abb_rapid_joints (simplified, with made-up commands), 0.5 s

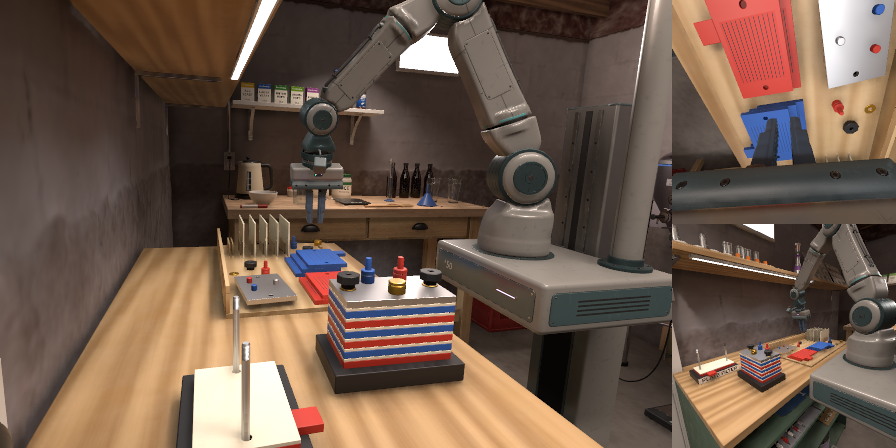R joints 20 20 4 118 -21 42 -87, 458 -173 1029, -4 -21 -98, 100 -8 -3, 13. Torso joints 591. Base. Camera 680 756 1180, -28 -95 -17, -96 27 4
MoveAbsJ [20.5,20.3,4.0,118.4,-21.1,42.1,-86.6], v10, fine, tool0;
g_MoveTo 12.8;
Set_torso [590.6];
Set_base [0.0,0.0,0.0];

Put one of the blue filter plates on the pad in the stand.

MoveAbsJ [45.3,28.4,8.0,114.2,-9.7,37.4,-120.1], v300, fine, tool0;
Set_base [0.2,0.0,0.0];
